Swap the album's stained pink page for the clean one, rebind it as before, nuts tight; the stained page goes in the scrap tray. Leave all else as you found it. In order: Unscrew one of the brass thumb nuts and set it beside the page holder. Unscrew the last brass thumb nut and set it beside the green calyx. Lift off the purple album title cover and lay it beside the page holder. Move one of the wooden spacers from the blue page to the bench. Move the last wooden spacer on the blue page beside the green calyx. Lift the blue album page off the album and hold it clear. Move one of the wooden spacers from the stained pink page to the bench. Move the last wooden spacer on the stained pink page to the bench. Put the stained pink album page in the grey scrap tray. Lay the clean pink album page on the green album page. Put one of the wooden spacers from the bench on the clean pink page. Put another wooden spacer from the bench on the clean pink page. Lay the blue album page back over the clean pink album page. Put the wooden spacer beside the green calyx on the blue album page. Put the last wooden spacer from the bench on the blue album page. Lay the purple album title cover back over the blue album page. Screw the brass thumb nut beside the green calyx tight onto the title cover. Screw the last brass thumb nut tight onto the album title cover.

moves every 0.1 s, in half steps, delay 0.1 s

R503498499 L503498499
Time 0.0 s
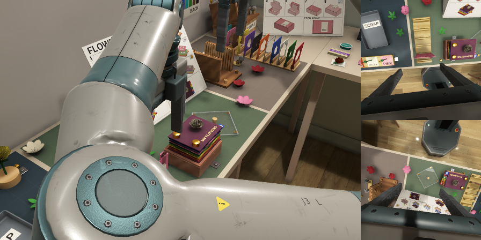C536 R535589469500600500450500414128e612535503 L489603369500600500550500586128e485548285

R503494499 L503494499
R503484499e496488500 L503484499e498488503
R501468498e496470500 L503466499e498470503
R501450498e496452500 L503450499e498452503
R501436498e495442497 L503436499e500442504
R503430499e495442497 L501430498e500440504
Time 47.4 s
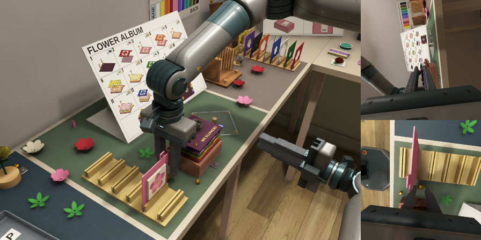C536 R493646396500600499424501565029e555545443 L553633414423500563500600500016e570656298

R501442498500612500500
R501436498501626498500e505444496
R501432498501632498500
R501432498501636498500
R502434501500636500500
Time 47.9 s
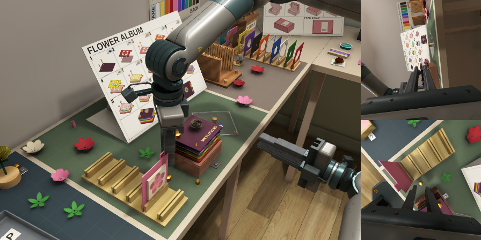C536 R492635396500600499488501599029e556536442 L553633414423500563500600500016e570656298

R505442507500636500500
R508452518500636500500
R512466532500638500500e518452505
R515480546500638500500e522456510
R519490555500638500500
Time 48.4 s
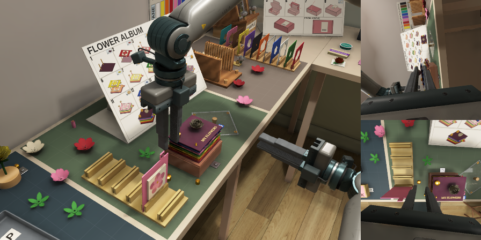C536 R494624401499600499581501559029e560523443 L553633414423500563500600500016e570656298

R521496560500634500500
R522498559500630500500
R519500552500620500500
R515502538501594498500
R509506521501566498500
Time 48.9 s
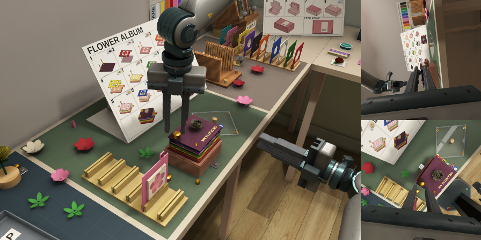C536 R497624411499600500598501482029e564517446 L553633414423500563500600500016e570656298

R505506507501538498500
R502504501500518500500
R501500498
hold
hold
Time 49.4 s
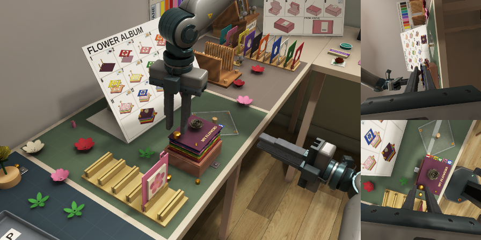C536 R498625413500600500592500460029e565516446 L553633414423500563500600500016e570656298

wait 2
R501500498500508500500
R501504498500520500500
R501510498500540500500
R501516498500554500500
R501518498501558498500
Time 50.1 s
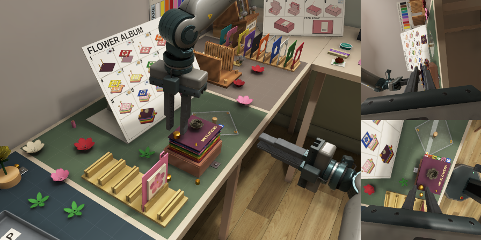C536 R498626413500600500588500452029e564516446 L553633414423500563500600500016e570656298

R501516498500552500500
R500514500500534500500
R501512498500518500500
R501510498
R503506499500502500483
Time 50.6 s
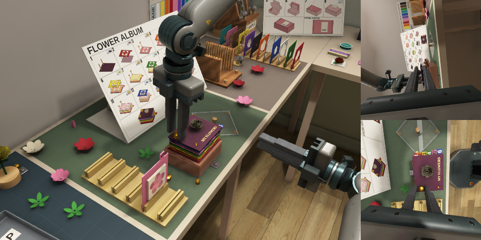C536 R498630413500600500568500427029e563516443 L553633414423500563500600500016e570656298

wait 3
R501498498500500500492
hold
hold
R501498498500496500500
R501498498500490500500
R501498498500480500500
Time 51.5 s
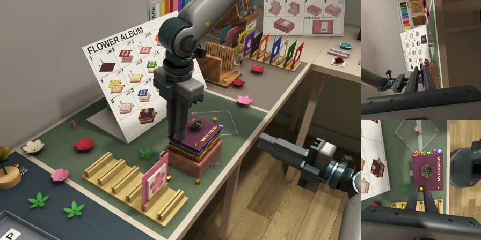C536 R498631413500600500568500426019e563516443 L553633414423500563500600500016e570656298

R501498498500470500500
R501498498500454500500
R501498498500438500500
R501498498500408500500
R501498498500384500500
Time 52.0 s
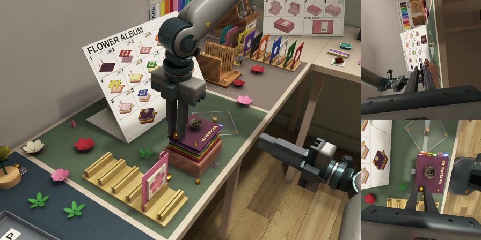C536 R498631413500600500583500444019e563518445 L553633414423500563500600500016e570656298

R501498498502364501500e508532523
R501498498502356501500
R501498498500354500500
R501498498500354500500e504530516
R501498498500354500500
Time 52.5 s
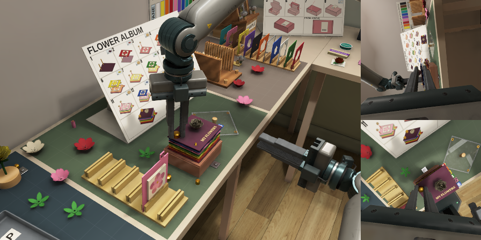C536 R498631413500600500595500530019e565524449 L553633414423500563500600500016e570656298

R501498498500352500500
R501498498500352500500
R501498498500352500500
R501498498499354502500e505524512
R501498498500354500500
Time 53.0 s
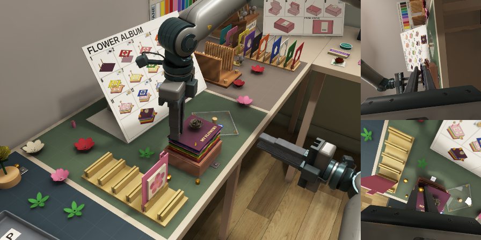C536 R498631413500600500523500597019e566530452 L553633414423500563500600500016e570656298

R501498498500354500500
R502498497500352500500
R502498497500352500500
R502498497500352500500e504524509
R502498497500354500500
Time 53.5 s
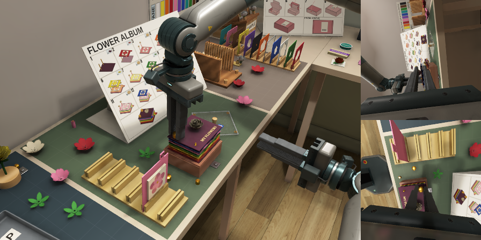C536 R498630413500600500428500570019e567534454 L553634414423500563500600500016e570656298

R502498497500354500500
R501498498500352500500e499516502
R501498498498352499500
R501498498500352500500
R501498498500354500500
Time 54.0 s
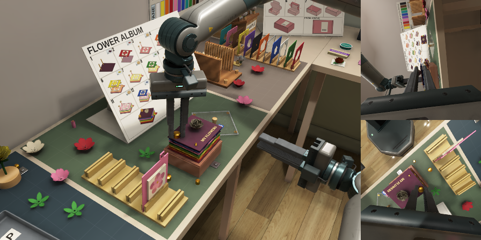C536 R498630413500600500403500474019e567538456 L553634414423500563500600500016e570656298

R501498498500354500500
R501498498500354500500e499514502
R501498498500352500500
R501498498500356500500
R501498498500376500500
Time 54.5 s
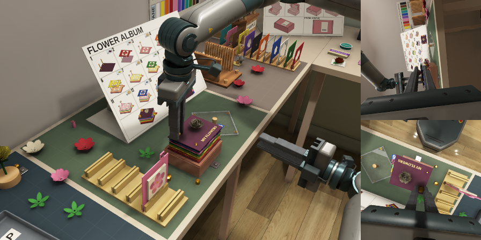C536 R498630413500600500472500404019e568541457 L553633414423500563500600500016e570656298

R501498498500402500500
R501498498500438500500
hold
hold
hold
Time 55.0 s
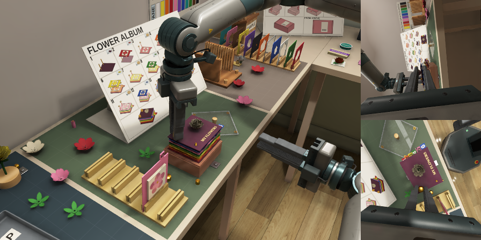C536 R498630413500600500536500407019e568543457 L553633414423500563500600500016e570656298

hold
R501498498500500500510
R501498498500500500508
hold
hold
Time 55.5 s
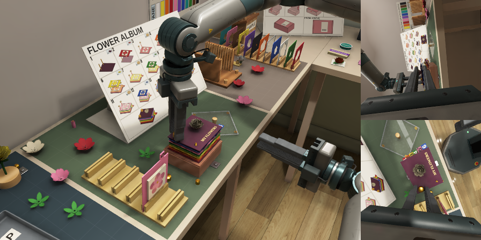C536 R498630413500600500537500407027e568543457 L553633414423500563500600500016e570656298

R501498498500504500500
R501498498500522500500e498492496
R501498498500550500500
R502498497500586500500
R504498498500616500500
R501498498500636500500
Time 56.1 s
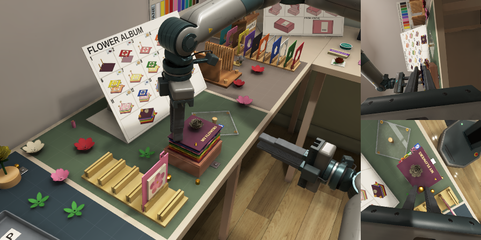C536 R498630413500600500507500400027e568541457 L553633414423500563500600500016e570656298

R501498498500644500500
R501498498500648500500e493486492
R501498498500648500500
R501498498500648500500
R501498498500648500500
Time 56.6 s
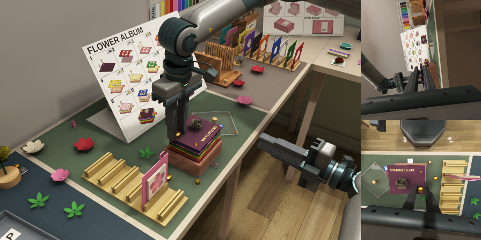C536 R498631413500600500419500441027e567538456 L553634414423500563500600500016e570657298

R501498498500648500500
R501498498500648500500e493484492
R502498497500648500500
R502496497500648500500
R501498498500648500500
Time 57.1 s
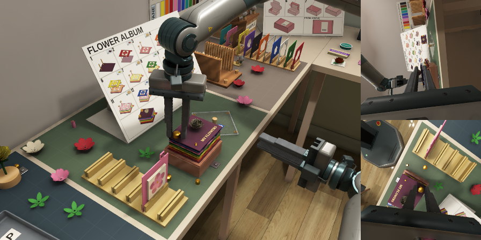C536 R498630413500600500404500529027e567536455 L553633414423500563500600500016e570656298

R501498498500648500500e496480491
R501498498500648500500
R501498498500648500500
R501498498500648500500
R501498498500648500500
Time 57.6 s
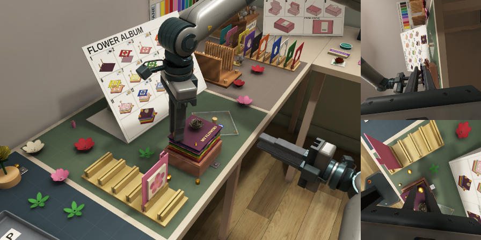C536 R498631413500600500477500597027e566532453 L553634414423500563500600500016e570656298

R501498498500648500500
R501498498500648500500e493474484
R499496497502648501500
R501496498502648501500
R501498498500648500500
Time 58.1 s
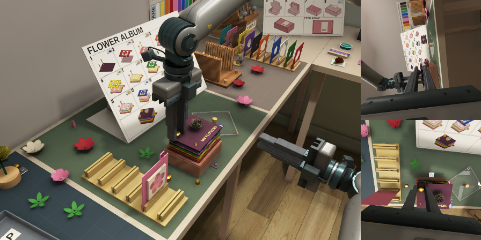C536 R498630413500600500579500562027e565525450 L553633414423500563500600500016e570656298

R501498498500648500500
R501498498500648500500e489470475
R501498498500644500500
R501496498500626500500
R502498497500600500500
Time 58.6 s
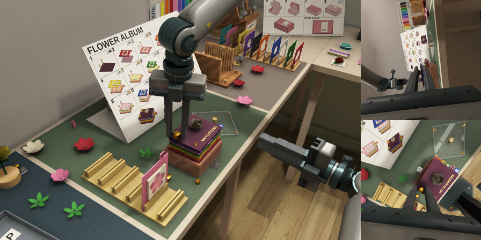C536 R498630413500600500593500464027e563519446 L553633414423500563500600500016e570656298

R501498498500562500500
hold
hold
hold
hold
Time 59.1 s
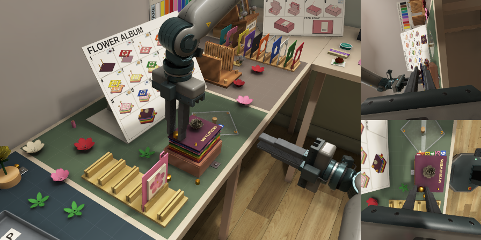C536 R498631413500600500575500434027e563517444 L553633414423500563500600500016e570656298

R501498498500500500488
hold
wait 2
R503498499500496500500
R503498499500478500500
R503498499500454500500
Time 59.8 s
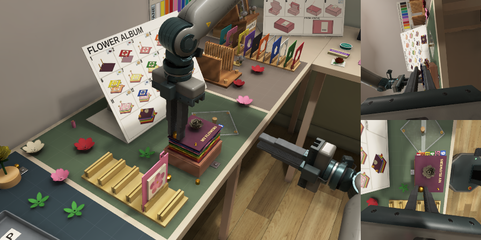C536 R498630413500600500575500434019e563517444 L553633414423500563500600500016e570656298

R501498498500418500500
R501498498500390500500
R501498498500370500500
R501498498500362500500
R501498498500360500500e504530516
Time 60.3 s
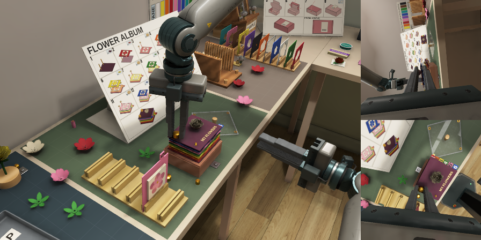C536 R498630413500600500599500484019e564522448 L553633414423500563500600500016e570656298

R501498498500360500500
R501498498502360501500
R501498498502360501500
R501498498500358500500
R501498498500358500500
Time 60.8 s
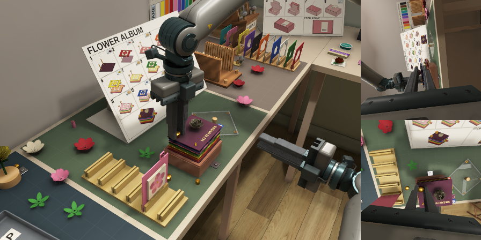C536 R498630413500600500568500573019e565527451 L553633414423500563500600500016e570656298

R501498498500358500500
R502498497500360500500e502522508
R501498498500360500500
R502498497500360500500
R501498498500358500500
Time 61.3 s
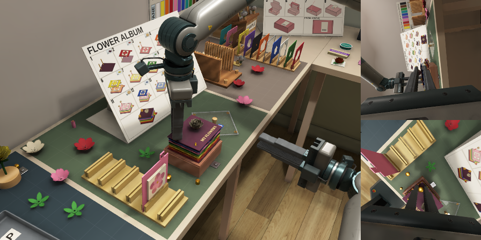C536 R498630413500600500476500597019e566532454 L553633414423500563500600500016e570656298

R501498498500358500500
R501498498500358500500e501520505
R502498497500360500500
R502498497500360500500
R502498497500360500500e501514503
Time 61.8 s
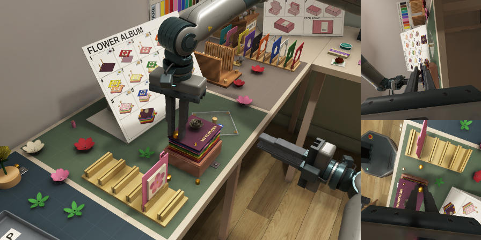C536 R498630413500600500406500533019e567536455 L553633414423500563500600500016e570656298

R502498497500358500500
R502498497500358500500
R501498498500358500500
R501498498500360500500
R501498498500360500500e501514503
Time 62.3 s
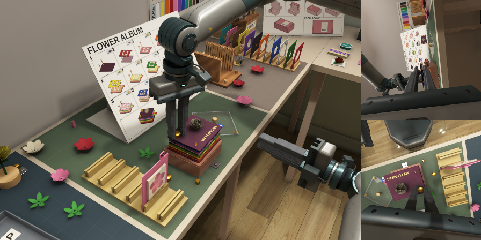C536 R498630413500600500420500440019e567539456 L553634414423500563500600500016e570656298

R501498498500360500500
R501498498500358500500
R501498498500362500500
R501498498500380500500
R501498498500406500500e500504500
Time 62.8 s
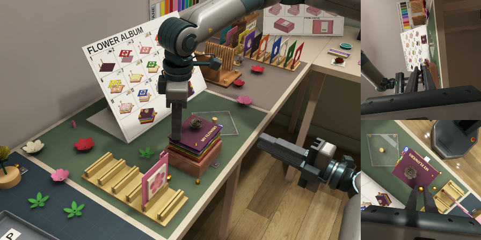C536 R498630413500600500516500401019e568542457 L553633414423500563500600500016e570656298

R501498498500442500500
R501498498500470500500
hold
hold
hold
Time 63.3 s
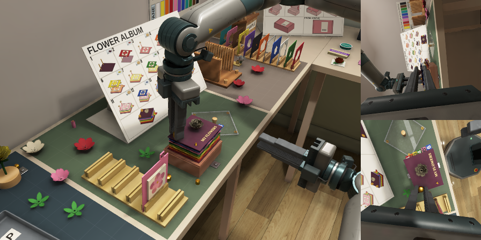C536 R498630413500600500548500412019e568542457 L553633414423500563500600500016e570656298

hold
R501498498500500500510
R501498498500500500507
hold
hold
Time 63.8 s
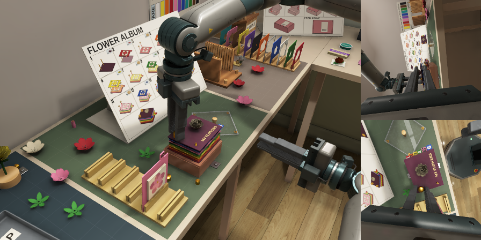C536 R498630413500600500548500412026e568542457 L553633414423500563500600500016e570656298

R501498498500512500500
R501498498500534500500
R501498498500566500500
R501498498500598500500
R501498498500622500500
R501498498500634500500e498490496
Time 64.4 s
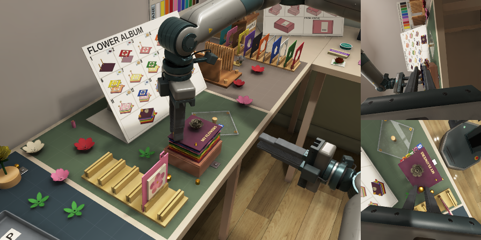C536 R498630413500600500512500401026e568542457 L553633414423500563500600500016e570656298

R501498498500638500500
R501498498500640500500
R502498497500640500500
R502498497500642500500e495484493
R502498497500642500500
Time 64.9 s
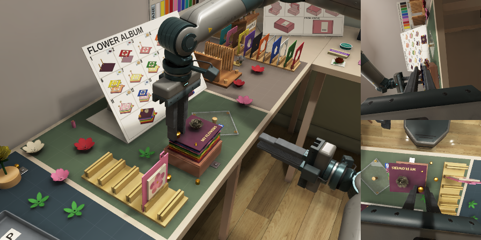C536 R498630413500600500432500427026e567540456 L553633414423500563500600500016e570656298

R501496498500642500500
R501496498500640500500
R501498498500640500500
R501498498500640500500
R501498498500642500500e495484493
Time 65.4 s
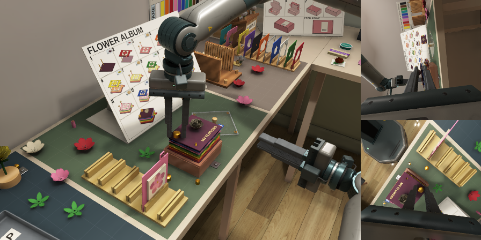C536 R498630413500600500404500527026e567536455 L553633414423500563500600500016e570656298

R501498498500642500500
R501498498500642500500
R501498498500640500500
R501498498500640500500e494482490
R501498498500640500500
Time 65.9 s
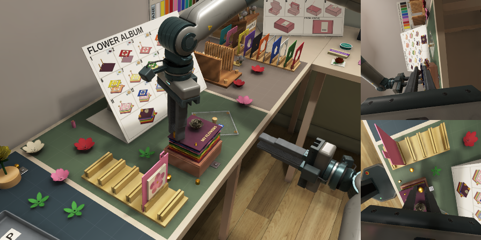C536 R498630413500600499470501595026e566533454 L553633414423500563500600500016e570656298

R501498498500642500500
R501498498502642501500
R501498498500642500500e493474484
R502498497500640500500
R501496498500640500500
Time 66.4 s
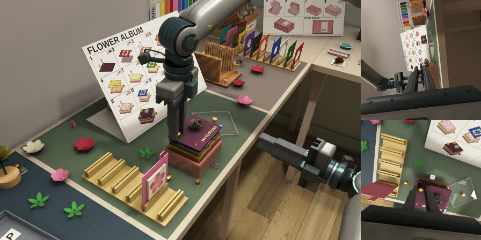C536 R498630413500600500555500583026e566529452 L553633414423500563500600500016e570656298

R502498497500640500500
R501498498501642498500
R501498498500642500500
R501498498500640500500
R501496498500628500500
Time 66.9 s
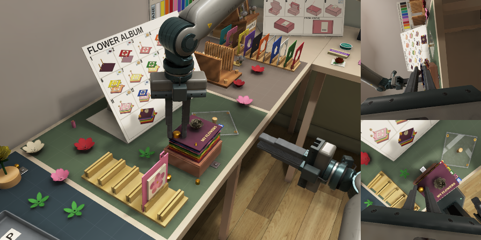C536 R498630413500600500599500490026e564522448 L553633414423500563500600500016e570656298

R501498498500608500500
R501498498500576500500
R501498498500544500500
R501498498
hold
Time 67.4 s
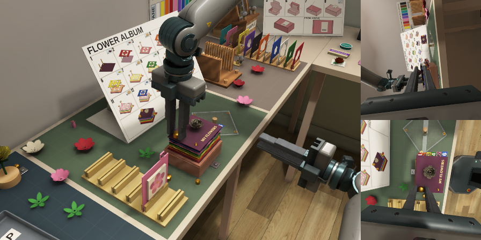C536 R498630413500600500576500435026e563518445 L553633414423500563500600500016e570656298

hold
hold
R501498498500500500489
hold
hold
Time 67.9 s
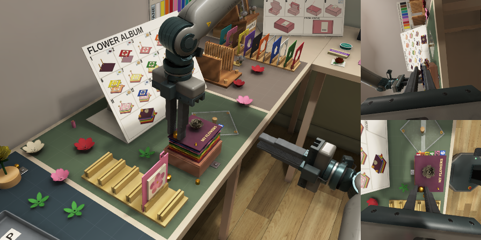C536 R498630413500600500575500433019e563518445 L553633414423500563500600500016e570656298

hold
R501498498500488500495
R501498498500466500500
R503498499500434500500e500514507
R503498499500402500500
R503498499502378501500
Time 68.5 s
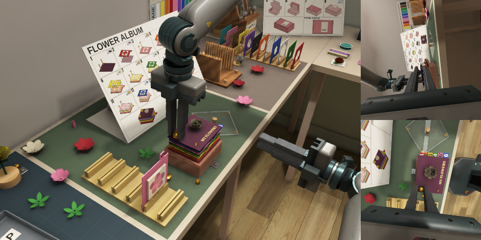C536 R498630413500600500587500451019e564520447 L553634414423500563500600500016e570656298

R501498498502366501500
R501498498500362500500
R501498498500360500500
R501498498500360500500
R501498498500358500500
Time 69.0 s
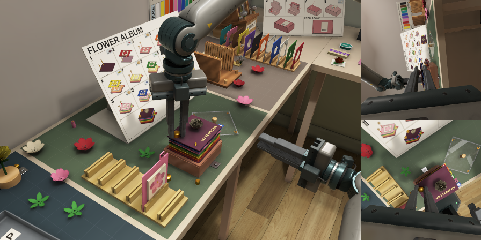C536 R498630413500600500595500532019e565525450 L553633414423500563500600500016e570656298

R501498498500358500500e503524511
R501498498500360500500
R501498498502360501500
R501498498500360500500
R502498497500358500500
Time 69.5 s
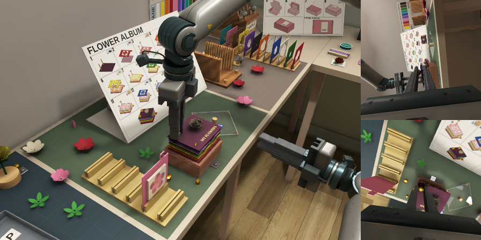C536 R498630413500600500525500597019e566530453 L553633414423500563500600500016e570656298

R502498497500358500500
R502498497500358500500e501518505
R501498498500360500500
R501498498500360500500
R501498498500360500500
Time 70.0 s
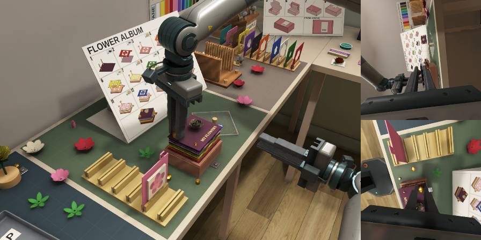C536 R498630413500600500433500574019e567534455 L553633414423500563500600500016e570656298

R502498497500358500500
R502498497500358500500
R502498497500358500500e499514502
R502498497500360500500
R501498498500360500500
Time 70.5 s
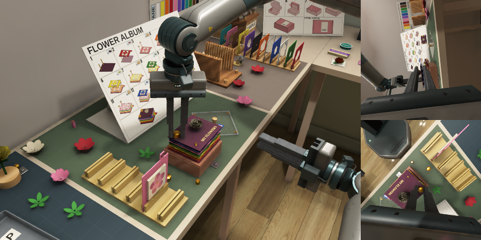C536 R498630413500600500401500485019e567538456 L553634414423500563500600500016e570656298

R501498498500360500500
R501498498500358500500
R501498498500358500500e499516502
R501498498500358500500
R501498498500360500500
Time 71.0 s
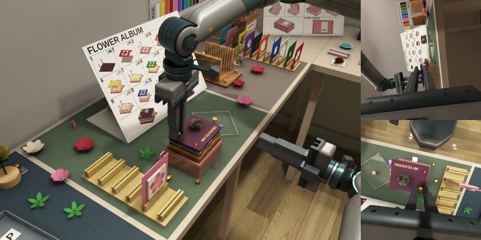C536 R498630413500600500468500405019e568541457 L553633414423500563500600500016e570656298

R501498498500372500500
R501498498500392500500e498506499
R501498498500424500500
R501498498500456500500
hold
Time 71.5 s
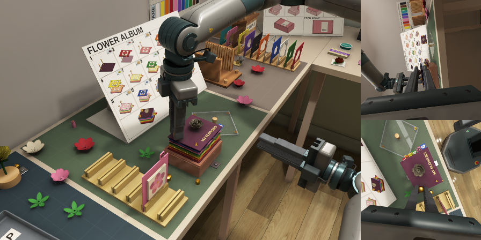C536 R498630413500600500540500408019e568542457 L553634414423500563500600500016e570656298

hold
hold
hold
R501498498500500500510
R501498498500500500507
